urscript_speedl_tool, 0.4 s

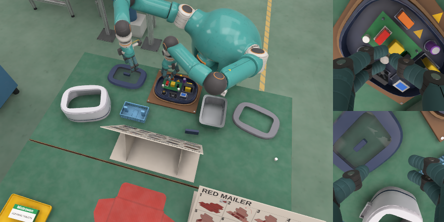R -188 927 842, 0 100 0, 59 0 -81, 51, tips 0 -35 146, 12 34 147, -12 34 147. L 24 998 823, 1 100 0, 92 -1 40, 1, tips 0 9 145, 12 -8 147, -12 -11 146. Base. Camera 1100, 0 86 52, 100 0 0

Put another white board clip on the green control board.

speedl(in_tool([0.000, 0.000, 0.000, 0.00, 0.00, 0.00]), a=5) # right
rq_move(151) # right
set_thumb([0.000, 0.000, 0.000]) # right
set_index([0.000, 0.000, 0.000]) # right
set_middle([0.000, 0.000, 0.000]) # right
speedl(in_tool([0.092, -0.025, 0.098, 0.00, -0.01, 0.35]), a=5) # left
rq_move(255) # left
set_thumb([0.000, 0.000, 0.000]) # left
set_index([0.000, 0.000, 0.000]) # left
set_middle([0.000, 0.000, 0.000]) # left
set_base([0.000, 0.000, 0.000])
